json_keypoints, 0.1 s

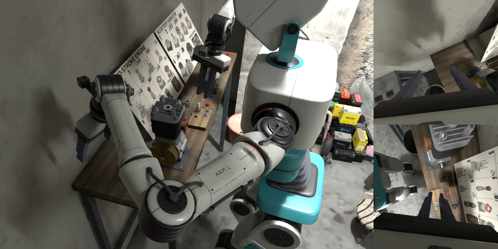R 334 -102 195, 14 11 -98, 95 -29 10, 23. L 508 318 230, 42 -7 -91, -18 -98 0, 93. Base. Camera 34 773 824, 29 -70 -65, -92 -39 0
{"right": {"points": [317.7, -114.5, 312.9, 313.6, -95.4, 192.5, 354.3, -107.8, 196.8]}, "left": {"points": [458.5, 326.7, 338.4, 498.5, 262.3, 229.5, 518.3, 373.3, 229.6]}, "base": [0.0, 0.0, 0.000]}

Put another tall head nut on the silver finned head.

{"right": {"points": [331.3, -136.2, 279.7, 314.9, -130.2, 159.1, 357.5, -134.5, 160.7]}, "left": {"points": [458.6, 326.6, 338.7, 498.5, 262.2, 229.9, 518.3, 373.3, 229.9]}, "base": [-0.1, 0.0, 0.000]}
